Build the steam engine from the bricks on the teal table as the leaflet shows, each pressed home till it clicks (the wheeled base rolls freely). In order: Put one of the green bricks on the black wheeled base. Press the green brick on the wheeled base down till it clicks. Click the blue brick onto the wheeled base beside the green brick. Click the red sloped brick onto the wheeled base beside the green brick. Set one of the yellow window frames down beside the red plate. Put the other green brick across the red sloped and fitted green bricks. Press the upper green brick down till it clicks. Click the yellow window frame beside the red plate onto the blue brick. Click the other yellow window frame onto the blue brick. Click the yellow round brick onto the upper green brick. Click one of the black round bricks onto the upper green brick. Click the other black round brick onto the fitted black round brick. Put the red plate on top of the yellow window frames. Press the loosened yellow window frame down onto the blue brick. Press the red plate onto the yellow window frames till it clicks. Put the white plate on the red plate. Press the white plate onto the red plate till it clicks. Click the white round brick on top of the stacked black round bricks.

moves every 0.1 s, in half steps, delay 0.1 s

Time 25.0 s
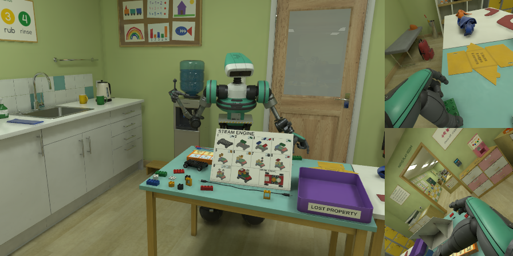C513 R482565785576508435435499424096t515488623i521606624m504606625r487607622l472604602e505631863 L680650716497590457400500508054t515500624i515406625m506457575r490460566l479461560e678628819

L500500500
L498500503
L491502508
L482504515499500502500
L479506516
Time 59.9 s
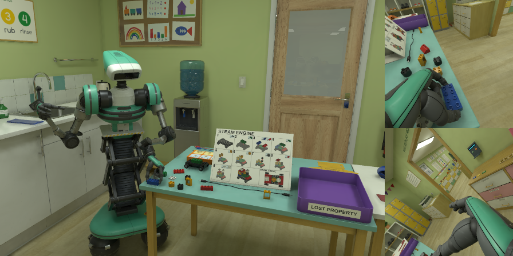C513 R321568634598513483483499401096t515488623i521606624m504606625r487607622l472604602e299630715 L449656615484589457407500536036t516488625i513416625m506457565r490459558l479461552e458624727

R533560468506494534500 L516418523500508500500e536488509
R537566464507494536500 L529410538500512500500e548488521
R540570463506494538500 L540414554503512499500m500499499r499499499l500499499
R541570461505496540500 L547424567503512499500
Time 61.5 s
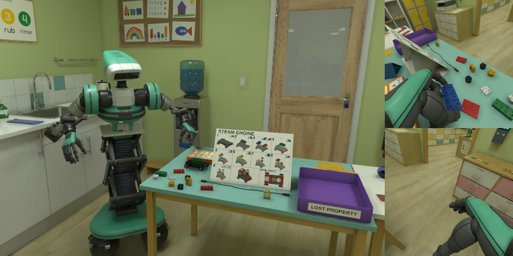C513 R356625615542591499498500400096t515488623i521606624m504606625r487607622l472604602e282615698 L492624673473590467423501564037t515488624i513416625m506455563r490458556l478459551e488604788

R499498502 L508504530502502501500t501458487r500499499l500499500
L502502508502502501500
hold
hold
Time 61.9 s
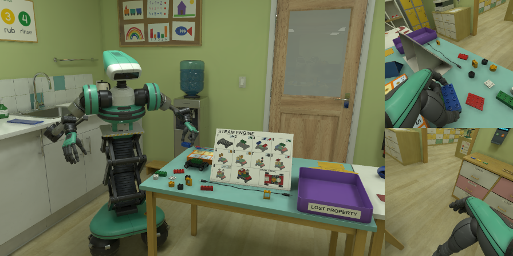C513 R355625615542591499498500400096t515488623i521606624m504606625r487607622l472604602e282615698 L493625677472590468424500565037t512488624i514416625m506455563r490457556l478458551e486604792

hold
hold
Lt505458488
L498500499
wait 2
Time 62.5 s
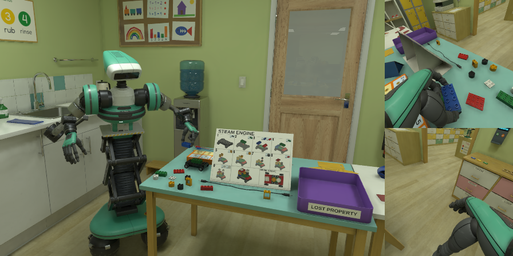C513 R356625615542591499498500400096t515488623i521606624m504606625r487607622l472604602e282615698 L493625677472590468424500565037t512488624i514416625m506455563r490457556l478458551e486604792

Lt506457488
hold
hold
B501498502
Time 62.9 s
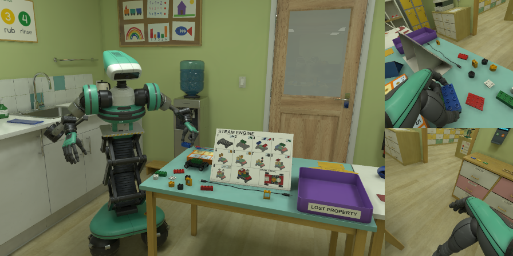C513 R356625615542591499498500400096t515488623i521606624m504606625r487607622l472604602e282615698 L493625677472591468424500565037t513488624i514416625m506455563r490457556l478458551e486604792

B504493505
B507488509
B511483512
B514479516
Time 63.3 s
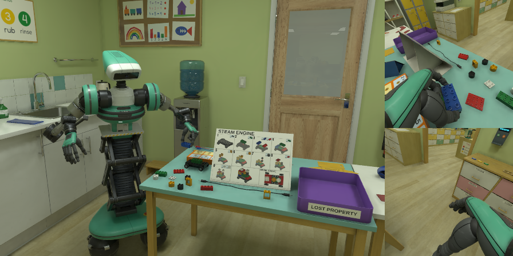C513 R356624613542591499500499400096t515488623i521606624m504606625r487607622l472604602e281615695 L492625677473590467423500564037t513488624i514416625m506455563r490457556l478458551e484604791

B516474519
B519470523
B522465526
B525461529
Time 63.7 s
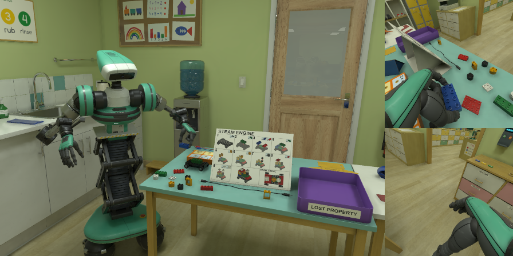C513 R357625601542591502505500400096t515488623i521606624m504606625r487607622l472604602e277615679 L489625672474590466420500560037t513488624i514416625m506455563r490457556l478458551e475604786

B527457531
B529454534
B532451537
B534448540
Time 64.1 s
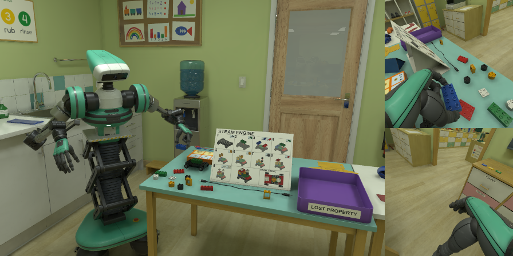C513 R360625580542591506515500401096t515488623i521606624m504606625r487607622l472604602e272615645 L484625664478590463414500551037t513488624i514416625m506455563r490457556l478458551e456604775

B536445542
Lt506457487 B538443543
B539441545
B540439546
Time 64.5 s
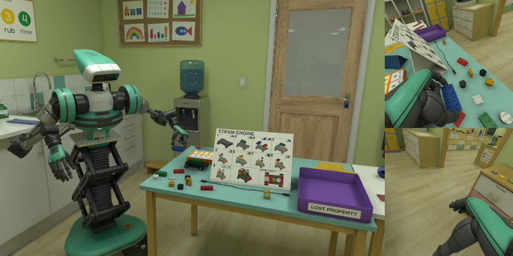C513 R365625559541591510526500403096t515488623i521606624m504606625r487607622l472604602e271615618 L480625656482590461409500542037t514488624i514416625m506455563r490457556l478458551e443604764

B541437548
B542436548
B543436549
B543435549
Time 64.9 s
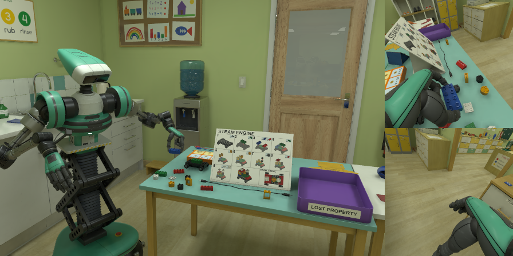C513 R377625529539591517540500408096t515488623i521606624m504606625r487607622l472604602e276615568 L476625643488590459404500527037t515488624i514416625m506455563r490457556l478458551e420604742

B543435549
B543436549
B542437548
B541438547
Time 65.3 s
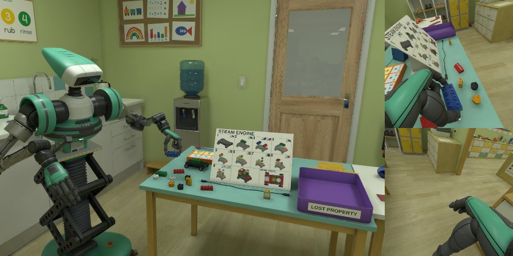C513 R390625506536591521551500414096t515488623i521606624m504606625r487607622l472604602e284615538 L474625631494590458401500515037t515488624i514416625m506455563r490457556l478458551e408604726

Lt503457487 B540439546
B539441545
B537443543
B535445541
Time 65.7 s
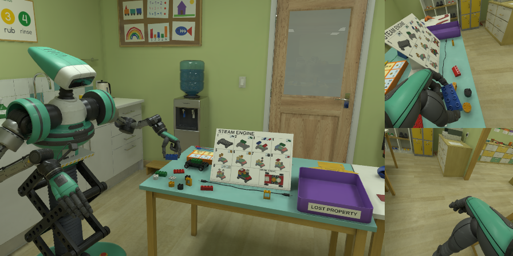C513 R408625484533591526563500422096t515488623i521606624m504606625r487607622l472604602e298615501 L473625619499591457400500502037t515488624i514416625m506455563r490457556l478458551e395604704

B534448539
B532451537
B529455534
B526459531
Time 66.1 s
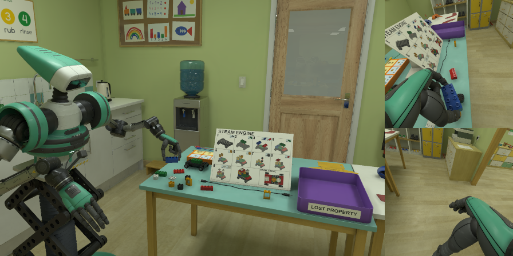C513 R425625467530591530571500430096t515488623i521606624m504606625r487607622l472604602e313615471 L474625609504591458400500490037t515488624i514416625m506455563r490457556l478458551e387604684

B524462528
B522466525
Lt502457487 B519470522
B516475519
